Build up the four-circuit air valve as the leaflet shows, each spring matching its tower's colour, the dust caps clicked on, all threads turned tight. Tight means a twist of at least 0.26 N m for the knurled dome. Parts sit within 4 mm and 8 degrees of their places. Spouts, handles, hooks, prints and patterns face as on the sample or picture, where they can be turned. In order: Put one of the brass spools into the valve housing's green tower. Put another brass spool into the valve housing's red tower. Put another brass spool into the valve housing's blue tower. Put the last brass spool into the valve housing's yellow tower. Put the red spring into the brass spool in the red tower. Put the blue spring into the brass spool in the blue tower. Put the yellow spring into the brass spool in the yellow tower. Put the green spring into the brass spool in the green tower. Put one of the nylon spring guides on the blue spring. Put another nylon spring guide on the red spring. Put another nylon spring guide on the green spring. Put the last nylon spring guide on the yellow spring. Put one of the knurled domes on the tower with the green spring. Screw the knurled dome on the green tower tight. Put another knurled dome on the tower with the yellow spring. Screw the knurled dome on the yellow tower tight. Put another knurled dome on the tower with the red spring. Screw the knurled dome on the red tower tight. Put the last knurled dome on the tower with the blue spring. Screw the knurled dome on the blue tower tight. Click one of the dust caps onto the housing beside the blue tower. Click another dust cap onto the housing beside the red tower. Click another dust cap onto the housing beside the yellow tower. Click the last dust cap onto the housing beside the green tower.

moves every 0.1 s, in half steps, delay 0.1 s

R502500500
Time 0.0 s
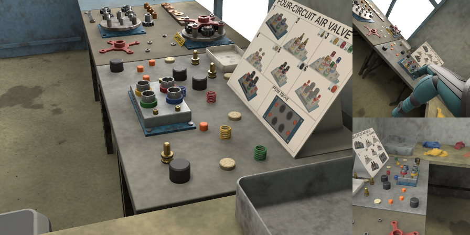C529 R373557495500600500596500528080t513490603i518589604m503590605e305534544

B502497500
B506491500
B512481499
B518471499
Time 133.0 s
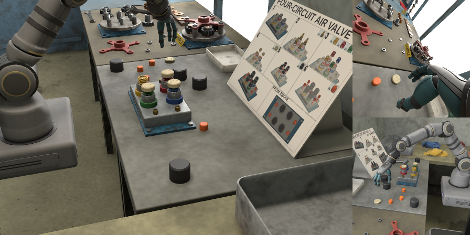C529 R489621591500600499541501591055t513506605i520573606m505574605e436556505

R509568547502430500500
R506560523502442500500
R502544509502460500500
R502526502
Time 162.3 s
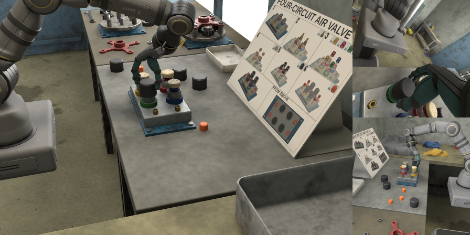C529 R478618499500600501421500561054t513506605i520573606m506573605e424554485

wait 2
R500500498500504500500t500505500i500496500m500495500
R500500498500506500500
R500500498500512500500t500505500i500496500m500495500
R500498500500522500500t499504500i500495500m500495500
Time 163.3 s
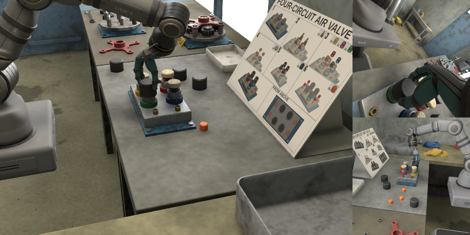C529 R478618500501600500442500581042t512510605i520565606m506565605e421551484

R502500498500632500500t503519497i499493499m499493498
R502498498500638500500t503520496i499491498m500491497
R500498500502640500500t503521496i499490498m500490497
R500498500502640498500
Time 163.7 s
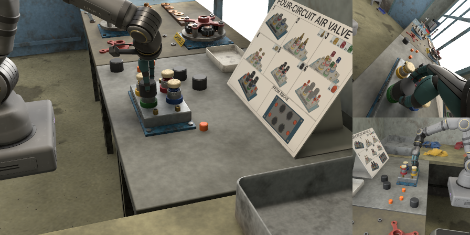C529 R478618499500600499514501599039t512513604i520565605m505564605e407544483

R500498500500636498500
R500500500500630500500
R500500500500618500500
R500498500500604498500
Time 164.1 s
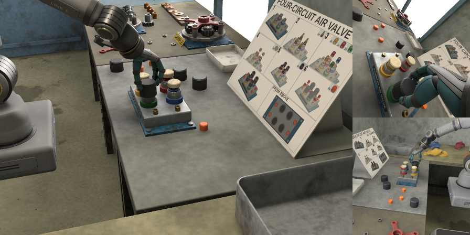C529 R478618499499600499580501560039t512513604i520565605m505564605e389540482

R502498502500594498500
R502498502500588498500
R502498502498588500500
R502498502498588500500
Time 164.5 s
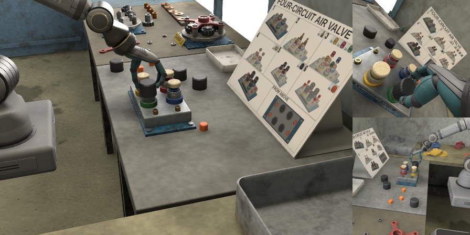C529 R478618499499600500600501508039t511513604i520565605m505565605e382540483

R502500502498598500500
R502500500498616500500
R504498501496630497500
R504498501496638497500
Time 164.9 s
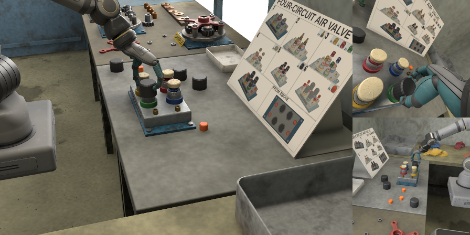C529 R477618499498600501586502450039t511514604i520566605m505565605e384540487

R504498501496640497500
R504498501496642499500
R504498501498642502500t505519496i499489499m500489498e636550494
R504498499498642502500
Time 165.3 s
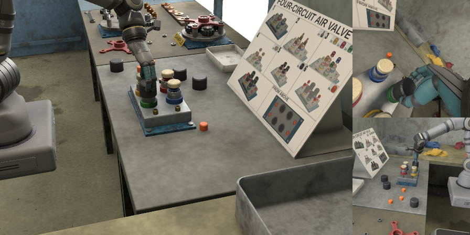C529 R478618499500600501522501403039t511514604i520565605m505565605e404543485

R504498499498626502500
R504498499498598502500
R504498499498564502500
hold
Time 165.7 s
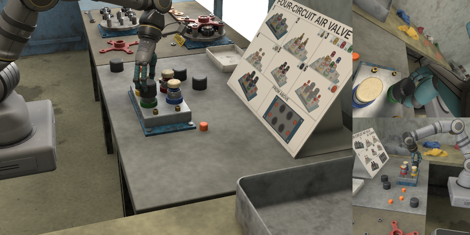C529 R477618499500600501456501410039t512513604i520565606m505565605e421551485

hold
hold
hold
R502500498
hold
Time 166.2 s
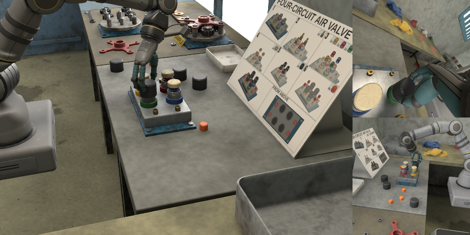C529 R477618499500600500447500415039t512513604i520565606m505565605e423553485

hold
hold
R504498499500498500500t504517497i498490499m500491498
R505498497500494502500t502507499i499496499m500496499
R505498497500488502500t500499500i501500500m500501500
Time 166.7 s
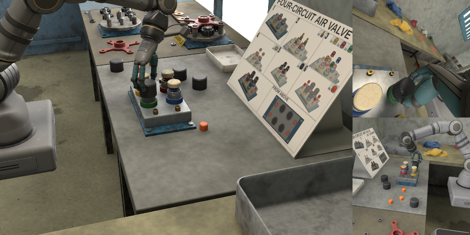C529 R477618499500600500448500415039t513513604i520565606m505565605e423553485

R505498497500478502500i501501500m500501500
R505498497500458500500t500499500i500502500m500502500
R504498499500436500500t500498500i500502500m500502500
R502498498500406500500t500496500i500504500m500505500
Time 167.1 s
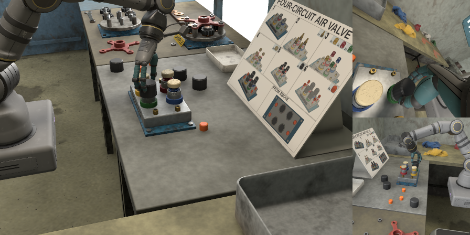C529 R478618499500600500458500409043t513511605i520567606m505567606e421551485

R502498498500382500500t500494500i500505500m500507500
R500498498500368500500t500496500m500505500
R500498500500362502500m500502500
R500500500500360500500
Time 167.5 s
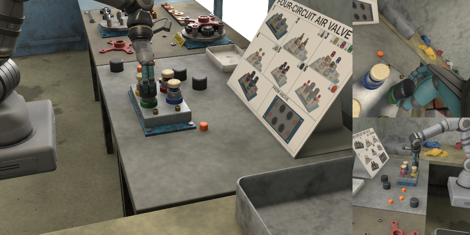C529 R478618499500600501518501402054t513506605i520572606m505573606e408544485

R500500500500360500500
R500500500500368500500
R502498500500378498500
R504498501500388498500
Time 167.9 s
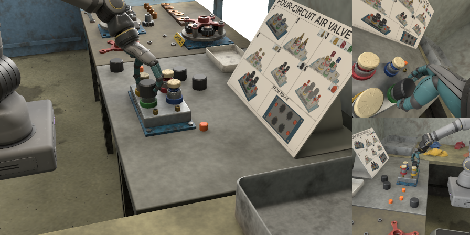C529 R478618499498600500584502446054t513506605i520573606m505573606e387540487

R504496499501398496500
R505496497501406496500
R505498497500410498500
R504500499498408498500
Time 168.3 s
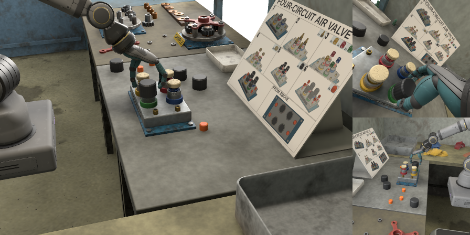C529 R478618499499600500600501504054t513506605i520573606m505573606e381540485

R504498501500406498500
R504498501500396498500
R504496501500382498500
R504498501500370498500
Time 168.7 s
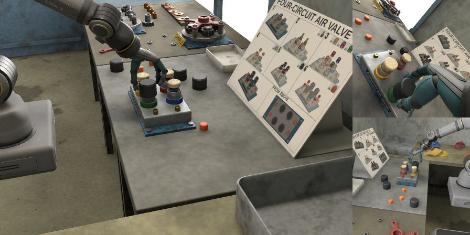C529 R478618499499600499583502556054t513506605i520573606m505573606e387540481

R502498500502362498500
R502500500502360498500
R500500500502358500500
R498500500502358500500
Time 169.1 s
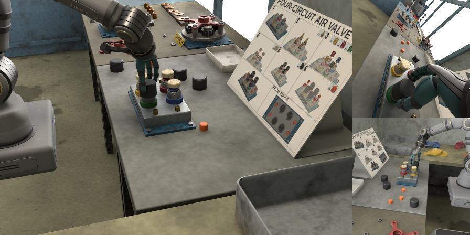C529 R478618499501600499520501598054t513506605i520573606m505573606e403542483

R498500500502360502500
R498500500502374502500
R500500500500400502500
R500500498500434500500
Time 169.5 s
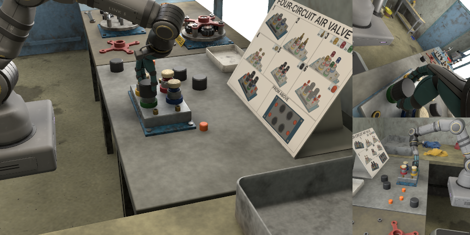C529 R478618499501600500443500582054t513506605i520573606m505573606e420551485

R500500500500464500500
hold
hold
hold
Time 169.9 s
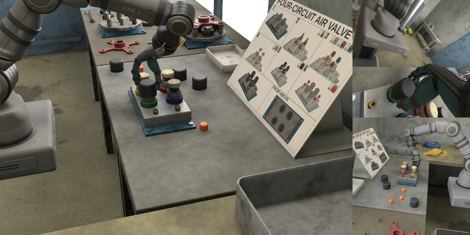C529 R478618499500600501421500561054t513506605i520573606m505573606e424554486

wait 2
R500500498500504500500t500505500i500496500m500495500
R500500498500508500500
R500498498500514500500t500505500i500496500m500495500
R500498500500522500500t500504500i500495500m500495500
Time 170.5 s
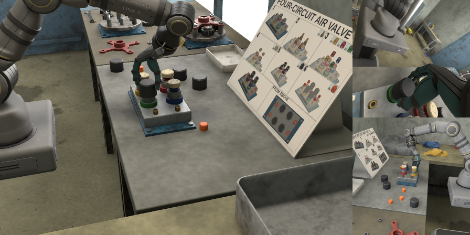C529 R478618499500600500422500562048t513509605i520570606m505570606e424554486

R500498500500540500500t500504500i500495500m500495500
R500500500500564500500t500499500i500495500m500494500
R500500498500592500500i499500500m500497500
R500500498500618500500t501507499i499497499m500497499
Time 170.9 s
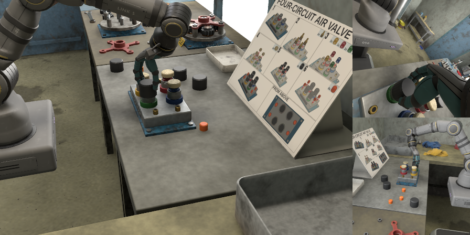C529 R478618500501600500437500577042t512511605i521566606m505565606e421551485

R503500496500632500500t502516498i499494499m500495498
R502498498500638500500t503521496i499491498m500491497
R500498498502640500500i499491499
R500498500502640498500t502514498i499492499m500493498
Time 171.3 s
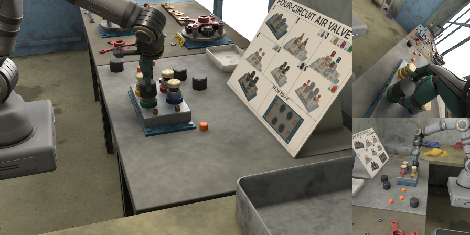C529 R478618499500600499503501600039t512512604i520565605m506564605e408544483

R500498500500636498500t502516498i499492499m499492498
R500500498500630500500t503519497i499490499m499490498
R500500498500618500500t504520496i499490498
R500498500500604498500i499489498m500489497
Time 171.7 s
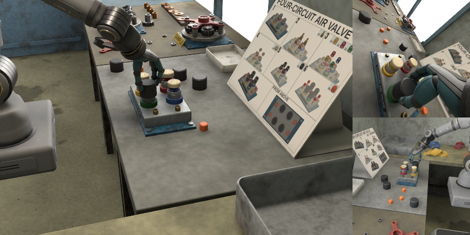C529 R478618499499600499575501567039t511513604i520565605m505564605e389540482

R502498502498594498500
R502498502498588498500
R502498502498588500500
R502500502498588500500
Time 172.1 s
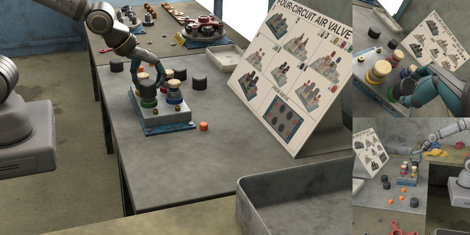C529 R478618499499600499599501514039t512513604i520565605m505564605e382540483

R502500500498598500500
R502500500498614500500
R502498500498630498500
R504498501496638497500
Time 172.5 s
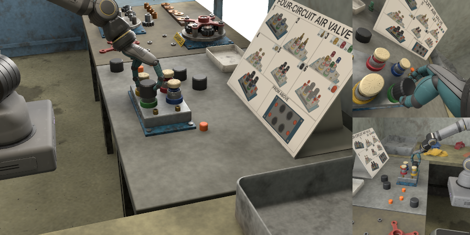C529 R478618499498600500591502459039t512513604i520565605m505565605e385540487

R504498501496642497500
R504498501498642500500
R504498501498642502500e633550495
R502498500498640502500
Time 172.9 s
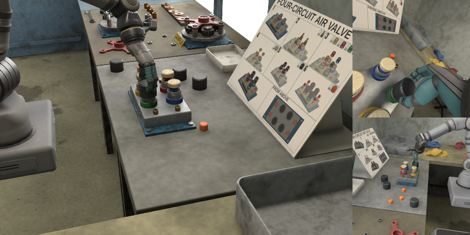C529 R478618499500600501532501405039t511513604i520565605m505564605e404543485

R502498500498626502500
R502498500498598502500
R504498499498564502500
R504498499500532502500
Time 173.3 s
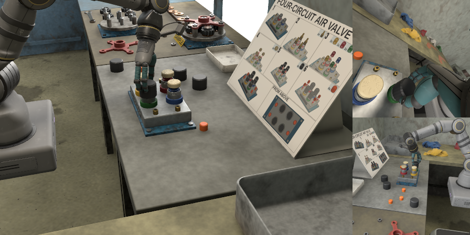C529 R477618499500600501460501408039t511513604i520565605m505564605e420551485

R504498499500514502500
hold
hold
hold
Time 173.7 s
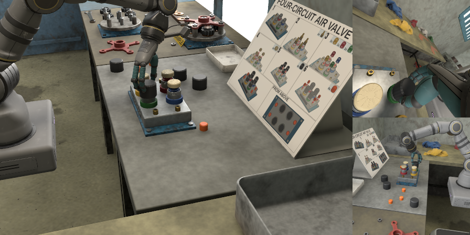C529 R477618499500600500447500415039t511513604i520565605m505564605e423553486

R502498498500496500500t502510499i500495500m500495499
R502498498500492500500t499500500i500499500m500499500
R502498498500486500500t500499500i500501500m500501500
R502498498500478502500t500499500i500501500m500501500
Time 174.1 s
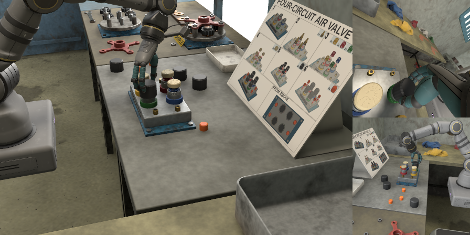C529 R478618499500600500449500414041t511511604i520566606m505565606e423552486

R502498498500460502500t500498500i500502500m500502500
R502498498500436500500t500498500i500503500m500503500
R502498498500406500500t500494500i500506500m500507500e441464489
R502498498500382500500t501496500i500504500
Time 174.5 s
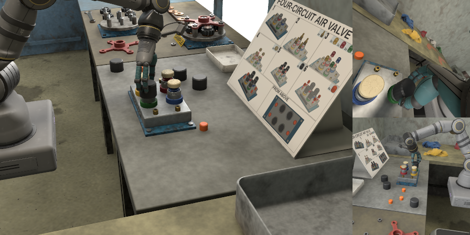C529 R478618499500600500473500404046t511509604i520569606m505568606e419550486

R500498498500368500500
R500500500500362500500m500501500
R500500500500360500500
R500500500498362500500
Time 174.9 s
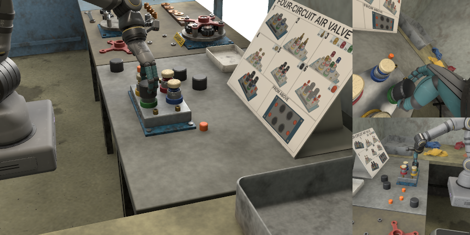C529 R478618499499600501548501412054t512506604i520572606m505573606e403542484

R500500500500370500500
R502498500500378500500
R504496501500388498500
R506496499501398496500
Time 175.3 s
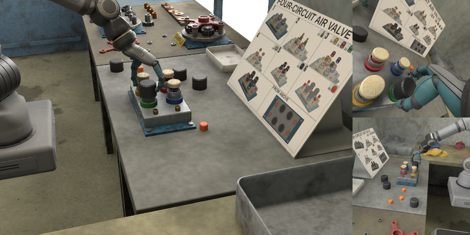C529 R477619499498600500595502469054t512506604i520572606m505573606e384540487

R504496499501406496500
R505498497500410498500
R504498499500410498500
R504498499500408498500
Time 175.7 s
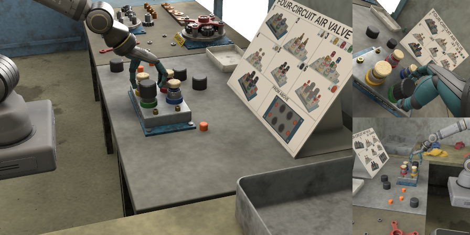C529 R478618499499600499597501523054t512506604i520572606m505573606e382540484

R504498501500400498500
R504498501500384498500
R504498503500370498500
R502498500502362498500
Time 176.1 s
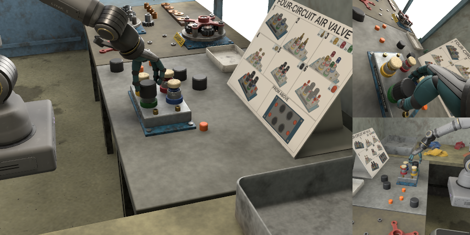C529 R478618499499600499567502575054t512506604i520572606m505573606e389540482

R502500500502360498500
R500500500502360500500
R498500500502360500500
R498500500500360500500
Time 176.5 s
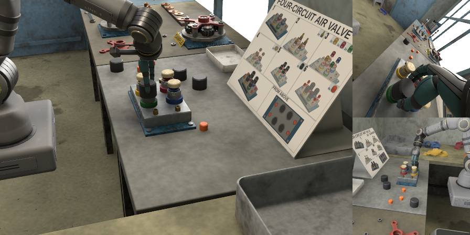C529 R478618499501600499491501600054t512506604i520572606m505573606e408544483

R498500498500370502500
R500500500500396502500
R500500500502430502500
R500500500502464500500
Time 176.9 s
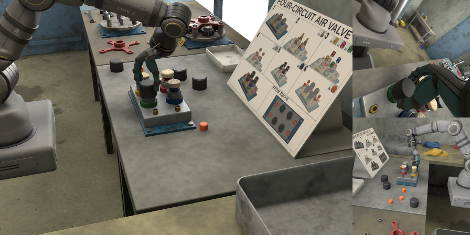C529 R478618499501600500428500570054t512506604i520572606m505573606e422552485

R498500498500484500500
hold
R500498500
hold
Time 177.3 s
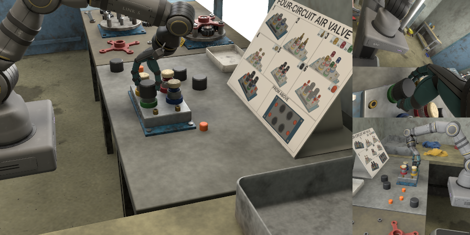C529 R478618499501600500421500561054t512506604i520572606m505573606e424554485

R500500500500502500500t500502500i500499500m500498500
R500500500500504500500t500506500i500496500m500495500
R500500500500506500500
R502498500500512500500t500505500i500495500m500495500
R502500500500518500500t500504500i500495500m500494500
